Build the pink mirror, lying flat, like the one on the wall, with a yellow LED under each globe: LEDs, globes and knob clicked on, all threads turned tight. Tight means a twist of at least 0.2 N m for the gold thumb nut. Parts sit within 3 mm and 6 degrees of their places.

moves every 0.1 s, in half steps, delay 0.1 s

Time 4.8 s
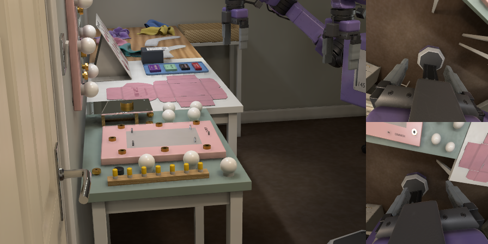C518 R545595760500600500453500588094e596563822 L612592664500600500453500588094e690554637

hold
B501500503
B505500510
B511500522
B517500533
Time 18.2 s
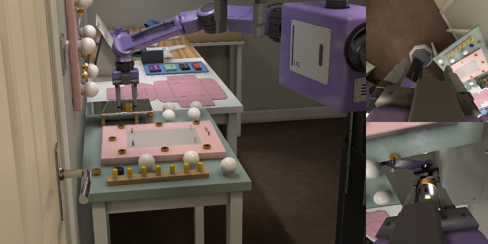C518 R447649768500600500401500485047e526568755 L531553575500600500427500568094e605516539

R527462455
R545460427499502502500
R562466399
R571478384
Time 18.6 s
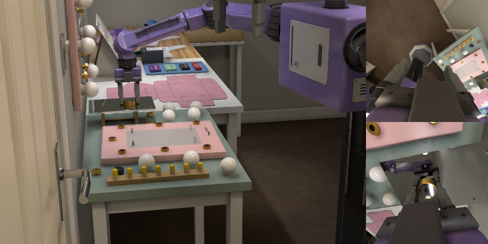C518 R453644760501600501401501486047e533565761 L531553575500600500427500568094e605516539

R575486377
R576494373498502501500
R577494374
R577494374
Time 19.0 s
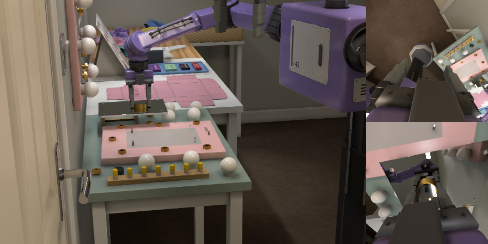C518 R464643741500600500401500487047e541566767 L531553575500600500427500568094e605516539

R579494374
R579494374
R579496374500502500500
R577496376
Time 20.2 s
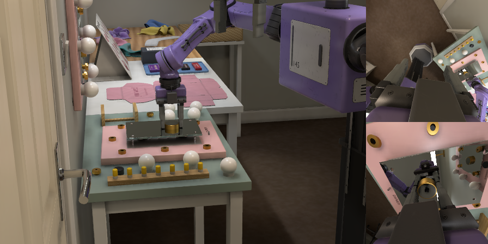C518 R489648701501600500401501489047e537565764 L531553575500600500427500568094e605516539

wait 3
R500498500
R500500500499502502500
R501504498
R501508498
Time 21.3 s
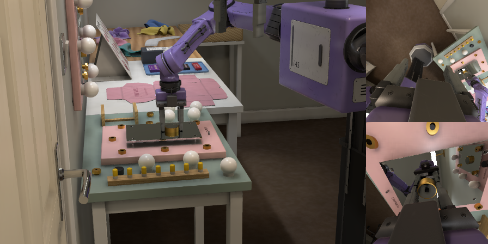C518 R489651701500600500401500489047e536565763 L531553575500600500427500568094e605516539

R501510498499500502500
R501510498
R501510498
R500508500
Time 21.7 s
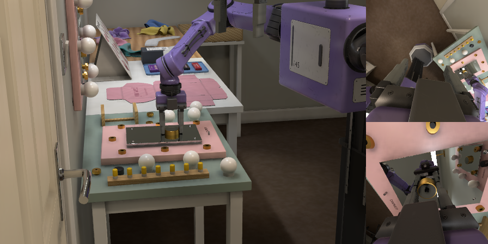C518 R489653701500600500401500489047e535565763 L531553575500600500427500568094e605516539

R500508500
R502508501
R502506501
R502504501
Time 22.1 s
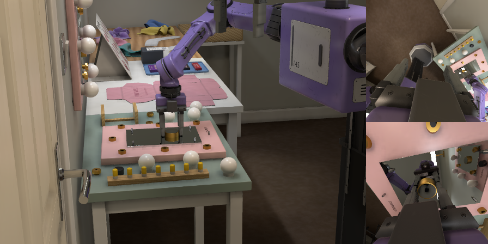C518 R489655701500600500401500489047e534565762 L531553575500600500427500568094e605516539

R500496500
hold
hold
hold
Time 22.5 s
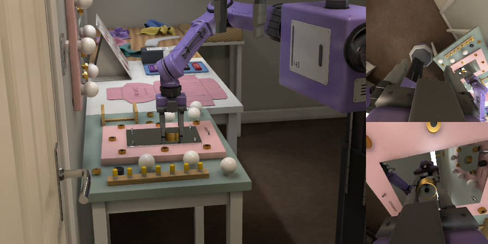C518 R489655701500600500401500489047e534565762 L531553575500600500427500568094e605516539

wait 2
R500498500500500500513
hold
R502500501
hold
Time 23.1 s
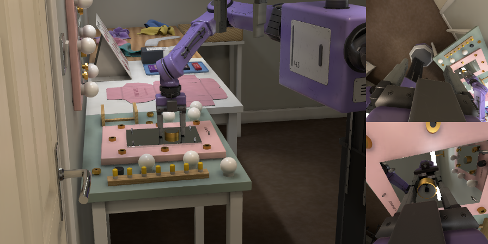C518 R489654701500600500401500489060e534565762 L531553575500600500427500568094e605516539

R500494500
R501476498
R503452490
R511426468
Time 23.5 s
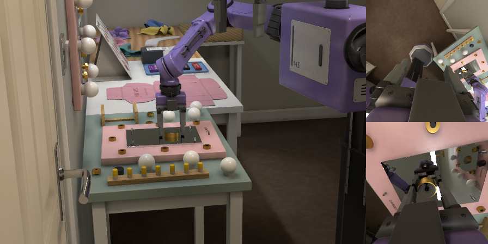C518 R489653701500600500401500490060e535565763 L531553575500600500427500568094e605516539

R516418448499506502471
R519432437500520500500
R524458428500534500500
R528480410501546498500
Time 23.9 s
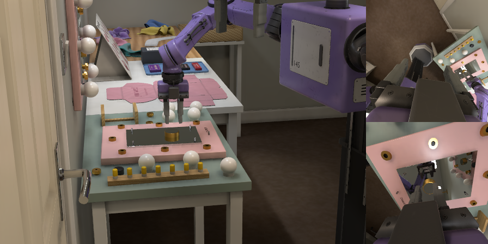C518 R492641692500600500400500498031e533561761 L531553575500600500427500568094e605516539

R533492393500550500500e434464430
R537496377500552500500e426462414
R541498370500552500500
R542498366498552499500
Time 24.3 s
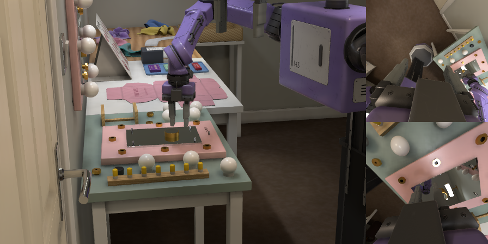C518 R496640677499600501402499521031e525556752 L531553575500600500427500568094e605516539

R543500364498552499500
R543500364498552499500e445468375
R539500370498552499500e455476376
R535504385498552499500
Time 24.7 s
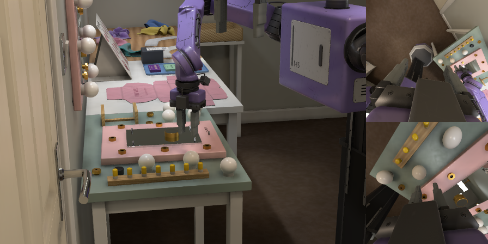C518 R504640654500600501414499551031e512549729 L531553575500600500427500568094e605516539

R531510401498548499500
R528522410498540501500
R525534422498528501500e484512413
R518544443
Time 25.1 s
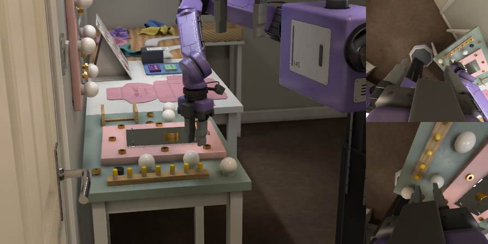C518 R508642640500600501427499568031e510547716 L531553575500600500427500568094e605516539

R509544465
R502532484
hold
hold
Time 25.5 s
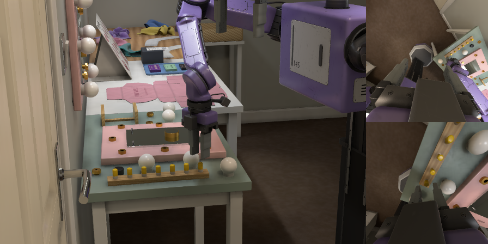C518 R510648634500600500430500572031e508550707 L531553575500600500427500568094e605516539

hold
hold
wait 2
R502508501
R502518501
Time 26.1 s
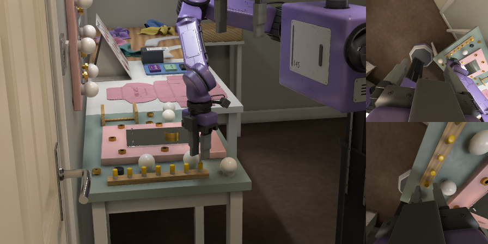C518 R510648634499600500430500571031e508551707 L531553575500600500427500568094e605516539

R502534501501500498500
R502542499
R502542501
R502534501e496524493
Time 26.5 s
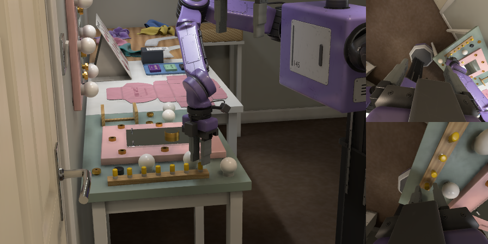C518 R510653634500600500430500571031e507553705 L531553575500600500427500568094e605516539

R500522500
hold
R500504500
R500500500500500500469
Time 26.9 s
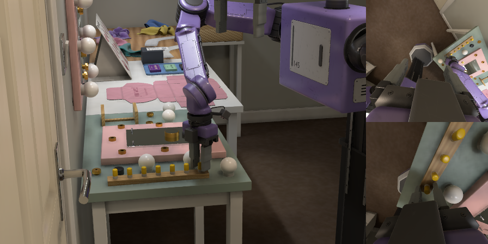C518 R510657634500600500430500571031e507556704 L531553575500600500427500568094e605516539

hold
hold
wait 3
R500484500
R501464504
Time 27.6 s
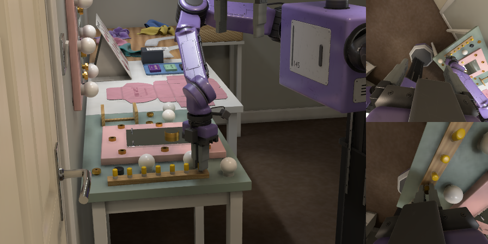C518 R510657634500600500430500571013e507556704 L531553575500600500427500568094e605516539

R504440524
R510428548e514454564
R515436583500500500500e520462594
R520456611e528470619
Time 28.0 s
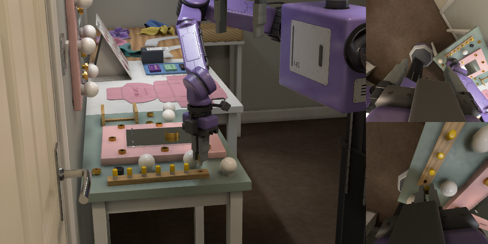C518 R511648638500600500430500571013e509549712 L531553575500600500427500568094e605516539

R521478630e536486634
R523492637e546500639
R524502633e553512634
R524510620e556522623
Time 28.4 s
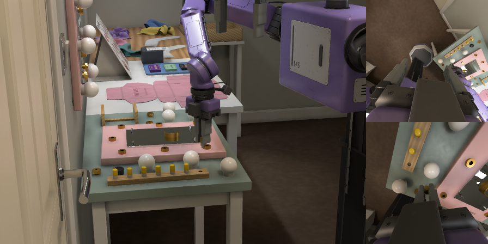C518 R514644658500600499430500571013e515548734 L531553575500600500427500568094e605516539

R519518592
R514526562
R508522533
hold
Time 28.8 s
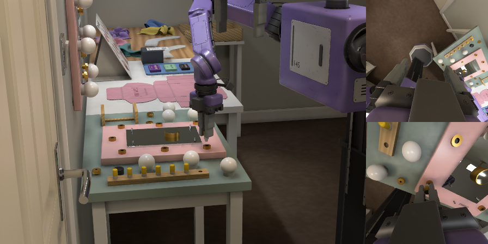C518 R516647672500600500430500571013e521552746 L531553576500600500427500568094e605516539

R501506504
hold
hold
hold
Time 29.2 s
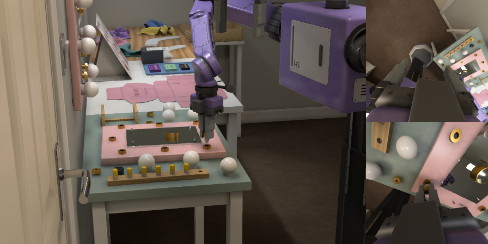C518 R516648673500600500430500571013e521552746 L531553575500600500427500568094e605516539

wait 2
R500504500
R500510500
R502514501
R500514500
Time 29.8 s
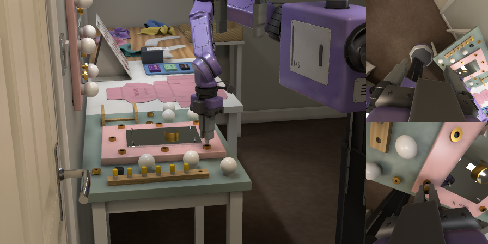C518 R517649673500600500430500571013e520552746 L531553575500600500427500568094e605516539

R499514502
R500514500
R500514500
R500514500
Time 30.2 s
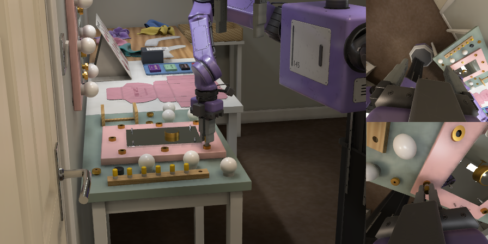C518 R517651673500600500430500571013e520553745 L531553575500600500427500568094e605516539

R500514500
R500516500
R500520500
R500522500
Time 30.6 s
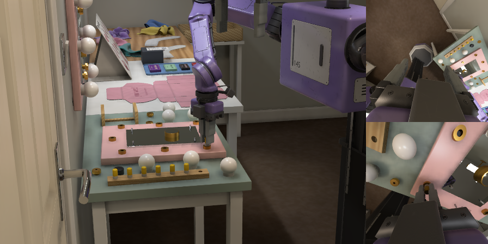C518 R517652673499600500430500571013e519553744 L531553575500600500427500568094e605516539

R500522500
hold
hold
hold
R502510501
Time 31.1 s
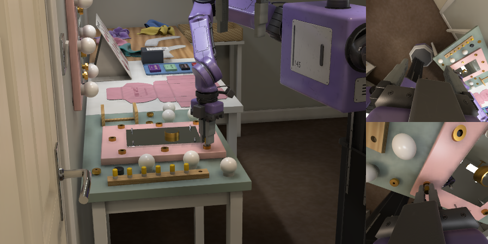C518 R516652673499600500430499571013e519553744 L532553575500600500427500568094e605516539

R502500501
R502498501
hold
hold
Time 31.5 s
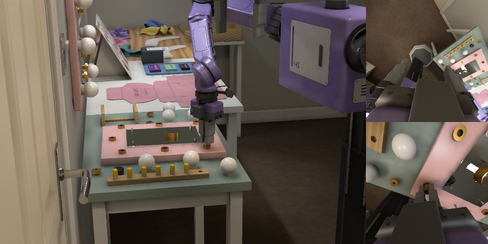C518 R516652673500600500430500571013e519553744 L531553575500600500427500568094e605516539

hold
hold
hold
R502498501500500500514
hold
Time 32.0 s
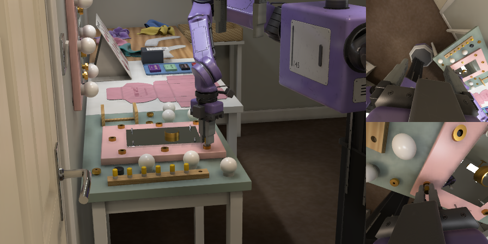C518 R516652673500600500430500571013e519553744 L531553575500600500427500568094e605516539

hold
hold
R498490499e504502507
R498474499
R496446493
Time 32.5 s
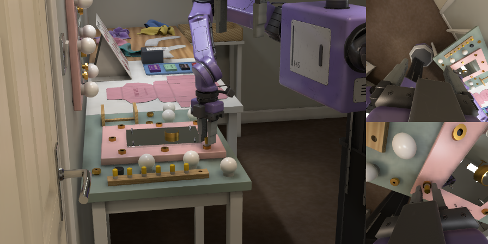C518 R517652673500600500430500571027e520553745 L531553575500600500427500568094e605516539

R494416484
R482408458500500500504
R468422425e477452438
R456450393e455460399
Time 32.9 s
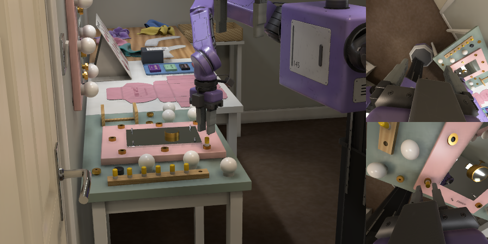C518 R515639670500600500430500571031e521546743 L531553576500600500427500568094e605516539

R447474372e445474373
R446492363e448490364
R446506361e454504361
R452528371e460524371
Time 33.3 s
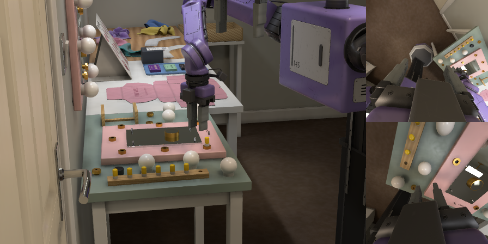C518 R508635653500600501430499571031e514543728 L531553575500600500427500568094e605516539

R459556392e467542385
R469574421e474550412
R481574454e482548443
R489558478
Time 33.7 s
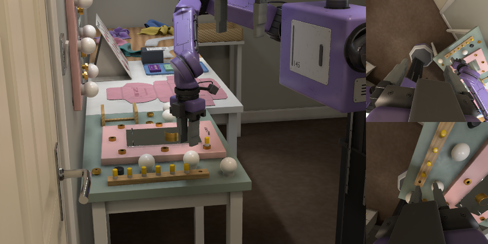C518 R501641635501600501430500571031e509547709 L531553575500600500427500568094e605516539

hold
hold
hold
hold
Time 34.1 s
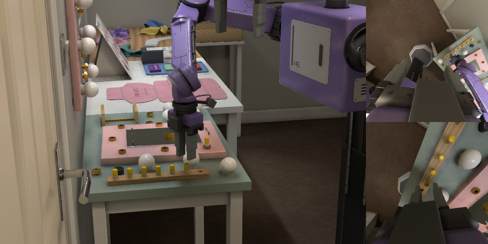C518 R500648633500600500430500571031e508552705 L531553575500600500427500568094e605516539

hold
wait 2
R502510501
R502520501
R500536500
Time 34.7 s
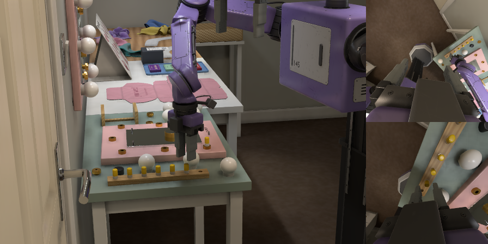C518 R500649633500600500430500571031e507552705 L531553575500600500427500568094e605516539

R500544500
R500544500
R500534500
R500522500
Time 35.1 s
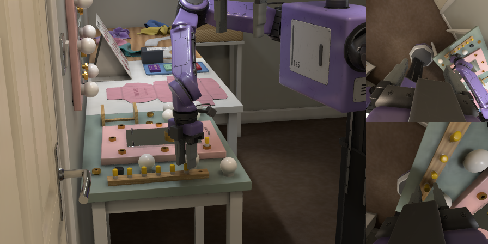C518 R500656633500600500430500571031e507556703 L531553575500600500427500568094e605516539

hold
hold
R500502500500500500469
R500500500
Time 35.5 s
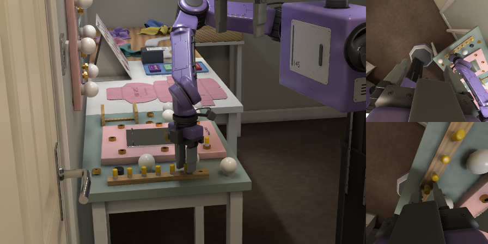C518 R500657632500600500430500571031e507556703 L531553575500600500427500568094e605516539

hold
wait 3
R500482500e501494511
R498464506e503484519
R489440524e506470539
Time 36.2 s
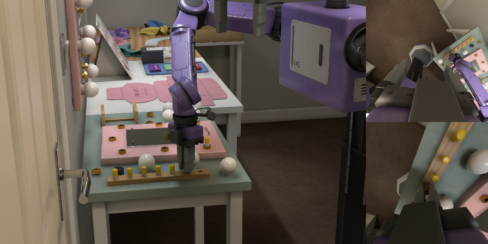C518 R500656632500600500430500571013e507556703 L531553575500600500427500568094e605516539

R481428549e511462561
R468438580e515466589
R457456605e519480605
R450478623e524492610
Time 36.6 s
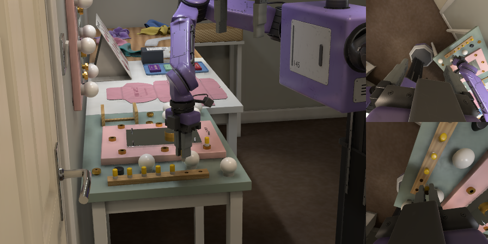C518 R497647638500600500430500571013e508551711 L531553575500600500427500568094e605516539

R447492629e528506611
R447502627e531514601
R452510616e531520591
R466520588
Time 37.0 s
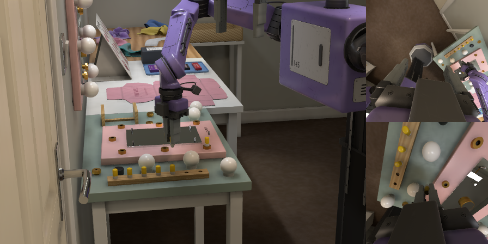C518 R488644660500600499430501571013e513552733 L531553575500600500427500568094e605516539

R476526558
R488522530
hold
hold
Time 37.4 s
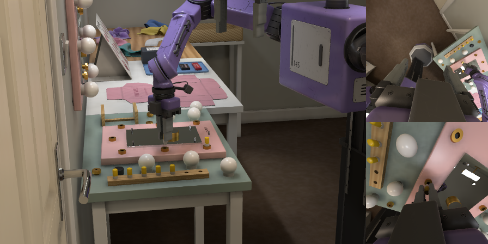C518 R484648669500600500430500571013e515554737 L531553575500600500427500568094e605516539

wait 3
R500500500
hold
hold
R500504500
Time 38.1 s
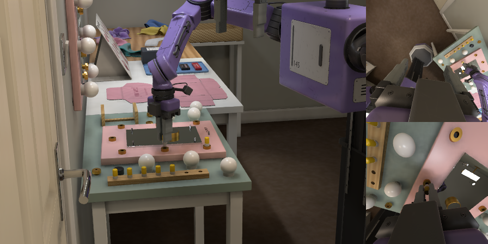C518 R484648670500600500430500571013e515554737 L531553575500600500427500568094e605516539

R500508500
R499512498
R499514498
R500514500
